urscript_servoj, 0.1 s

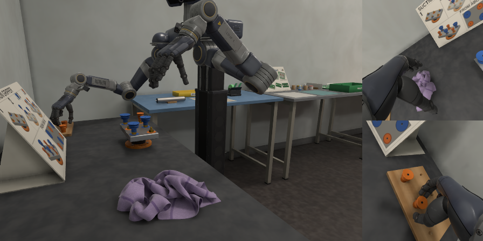R joints 36 48 -47 69 43 -68 -15, 628 -235 901, 0 0 -100, 92 39 0, 45, tips 15 17 124, 24 76 125, 6 76 125, -10 40 66, -22 39 60. L joints 89 76 -49 105 79 -96 6, 401 432 1141, 0 0 -100, -100 0 0, 96, tips 15 12 123, 21 -106 124, 4 -106 125, -13 -107 122, -28 -104 102. Torso joints 611. Base. Camera 783 1092 1213, -52 -82 -25, -84 54 0
servoj([0.6278, 0.8402, -0.8184, 1.2096, 0.7514, -1.1861, -0.2612]) # right
rq_move(136) # right
set_thumb([0.015, 0.017, 0.124]) # right
set_index([0.024, 0.076, 0.125]) # right
set_middle([0.006, 0.076, 0.125]) # right
set_ring([-0.010, 0.040, 0.066]) # right
set_little([-0.022, 0.039, 0.060]) # right
servoj([1.5494, 1.3194, -0.8557, 1.8291, 1.3784, -1.6741, 0.1072]) # left
rq_move(0) # left
set_thumb([0.015, 0.012, 0.123]) # left
set_index([0.021, -0.106, 0.124]) # left
set_middle([0.004, -0.106, 0.125]) # left
set_ring([-0.013, -0.107, 0.122]) # left
set_little([-0.028, -0.104, 0.102]) # left
set_torso([0.611])
set_base([0.000, 0.000, 0.0000])

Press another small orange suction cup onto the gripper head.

servoj([0.6265, 0.8405, -0.8184, 1.2092, 0.7509, -1.1858, -0.2605]) # right
rq_move(148) # right
set_thumb([0.015, 0.021, 0.124]) # right
set_index([0.024, 0.072, 0.125]) # right
set_middle([0.006, 0.072, 0.125]) # right
set_little([-0.021, 0.039, 0.059]) # right
set_base([0.000, 0.000, 0.0001])
